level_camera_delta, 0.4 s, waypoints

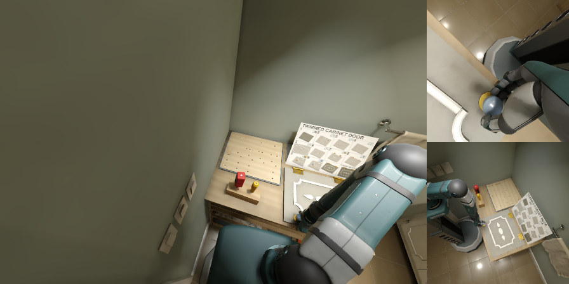R 457 912 215, 17 80 58, -22 60 -77, 37, tips 15 21 124, 24 72 126, 7 73 126. Base. Camera 967, 0 78 62, 100 0 0

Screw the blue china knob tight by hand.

R503500501500394500499t500500500i500500500m500500500 B500500500
